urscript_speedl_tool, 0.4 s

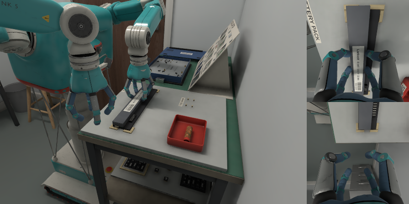R -143 273 384, 1 100 -1, 44 -1 -90, 50, tips 0 -32 123, 32 0 123, 0 32 123, -32 0 123. L -44 346 620, 1 100 0, 89 -1 45, 47, tips 0 31 122, 29 0 122, 0 -29 122, -32 0 122. Base. Camera 385, 1 52 85, 100 -3 0

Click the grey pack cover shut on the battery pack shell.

speedl(in_tool([0.000, 0.000, 0.000, 0.00, 0.00, 0.00]), a=5) # right
rq_move(154) # right
set_thumb([0.000, 0.000, 0.000]) # right
set_index([0.000, 0.000, 0.000]) # right
set_middle([0.000, 0.000, 0.000]) # right
set_ring([0.000, 0.000, 0.000]) # right
speedl(in_tool([0.000, 0.000, 0.001, 0.00, 0.00, 0.00]), a=5) # left
rq_move(149) # left
set_thumb([0.000, 0.082, 0.037]) # left
set_index([0.103, 0.000, 0.057]) # left
set_middle([0.000, -0.102, 0.057]) # left
set_ring([-0.106, -0.011, 0.058]) # left
set_base([0.000, 0.000, 0.000])
